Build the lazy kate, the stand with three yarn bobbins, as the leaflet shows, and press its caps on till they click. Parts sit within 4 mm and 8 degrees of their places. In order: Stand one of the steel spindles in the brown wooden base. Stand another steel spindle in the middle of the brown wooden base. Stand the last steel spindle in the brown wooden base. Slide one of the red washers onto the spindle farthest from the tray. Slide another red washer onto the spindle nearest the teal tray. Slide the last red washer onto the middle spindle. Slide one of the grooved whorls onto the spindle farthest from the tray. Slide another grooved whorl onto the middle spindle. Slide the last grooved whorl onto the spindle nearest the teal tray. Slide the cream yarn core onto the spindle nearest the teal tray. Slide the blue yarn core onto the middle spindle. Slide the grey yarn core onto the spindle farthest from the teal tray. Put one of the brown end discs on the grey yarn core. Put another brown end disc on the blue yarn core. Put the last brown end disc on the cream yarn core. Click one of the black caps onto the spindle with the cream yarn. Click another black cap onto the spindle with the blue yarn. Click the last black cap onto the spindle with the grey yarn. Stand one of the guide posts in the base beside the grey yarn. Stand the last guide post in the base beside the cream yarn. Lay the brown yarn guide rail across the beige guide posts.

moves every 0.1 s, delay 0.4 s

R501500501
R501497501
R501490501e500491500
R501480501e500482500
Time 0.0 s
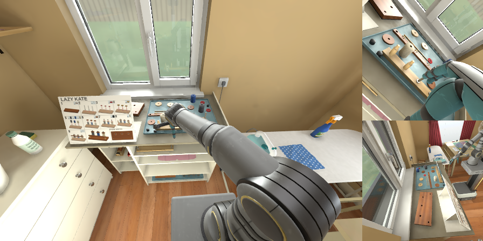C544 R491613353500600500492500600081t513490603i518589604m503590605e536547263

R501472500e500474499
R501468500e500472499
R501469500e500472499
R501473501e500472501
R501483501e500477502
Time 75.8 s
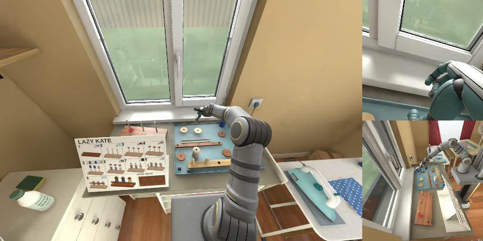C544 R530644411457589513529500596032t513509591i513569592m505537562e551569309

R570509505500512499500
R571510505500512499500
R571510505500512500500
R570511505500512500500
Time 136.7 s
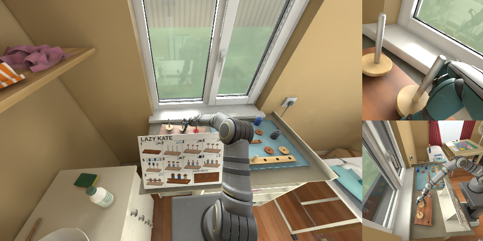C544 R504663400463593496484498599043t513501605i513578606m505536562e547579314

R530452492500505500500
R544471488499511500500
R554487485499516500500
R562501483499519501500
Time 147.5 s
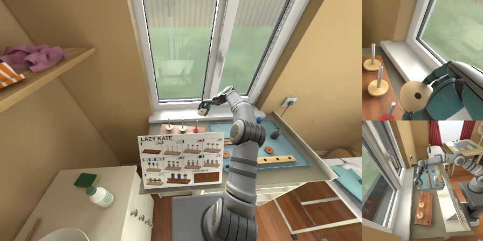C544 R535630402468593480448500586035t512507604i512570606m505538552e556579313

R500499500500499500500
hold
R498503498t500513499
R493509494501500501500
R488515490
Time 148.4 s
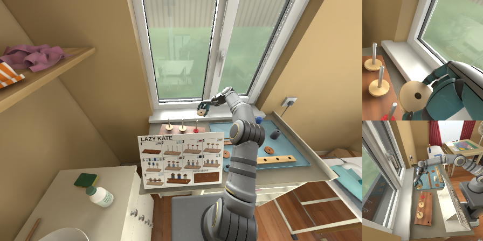C544 R534631402468593480448500585035t512507604i512570606m505538552e556579313

R497513498
R499510500
R500507500
hold
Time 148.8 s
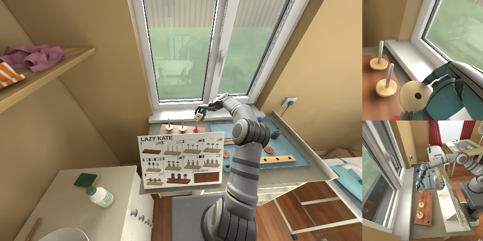C544 R529638398466592481448498586035t512507604i512570606m505538552e556576310

hold
hold
hold
hold
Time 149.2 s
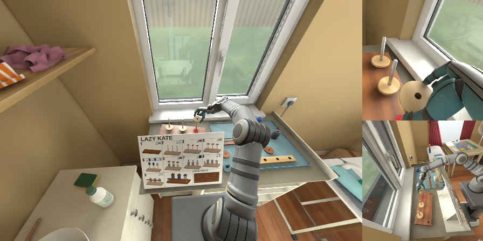C544 R528641398466592482448498585035t512507604i512570606m505538552e557576311

R501499500
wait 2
R501513500
R501527500
R501541500
R501547500
R500548500
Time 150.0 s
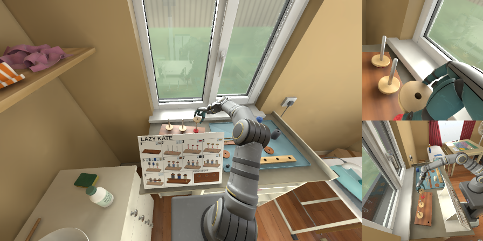C544 R528642397466592482448498585035t512507604i512570606m505538552e557576311

R500545500
R500536500
R500526500
R500514499
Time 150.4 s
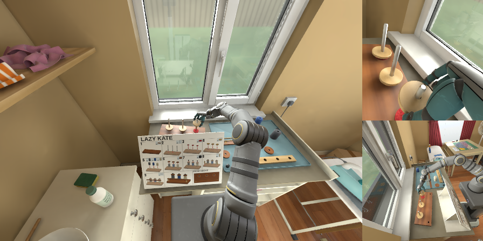C544 R529653398466592482448498585035t512507604i512570606m505538552e558581313

hold
hold
hold
Rt500510499i501490499
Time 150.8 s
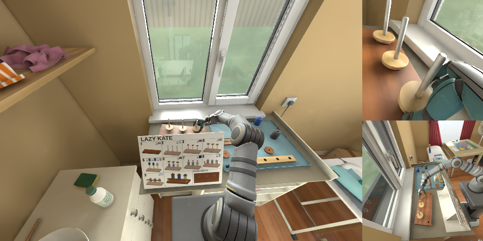C544 R529666397466592482448498585035t512507604i512570606m505538552e560588316

Rt500503500i500497500
Rt500499500i500501500
Rt500499500i500501500
Rt500498500i500502500
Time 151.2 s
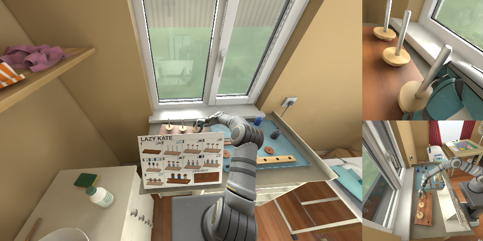C544 R528668397466592482448498585035t512507604i512570606m505538552e560588316

Rt500498500i500502500
Rt500495500i500505500m500499501
Rm500499505
Rt501497500m500498506
Rm500499506
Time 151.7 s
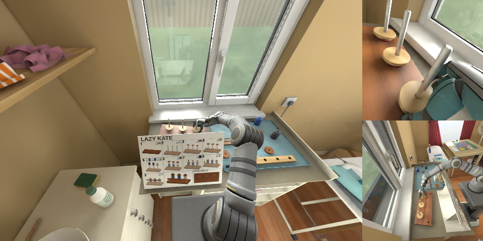C544 R528668397466592482448498585038t512505604i512573605m505538552e560588316

Rt501500500m500500505
Rm500500504
hold
hold
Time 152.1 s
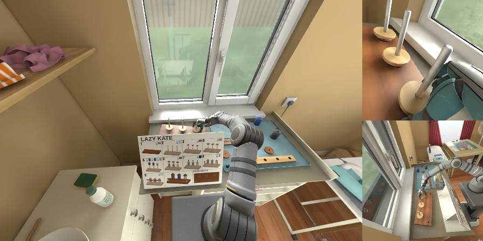C544 R528668397466592482448498585044t512501604i512577605m505537557e560588316

R500489500
R500477500
R500461500
R500452500
R500446500
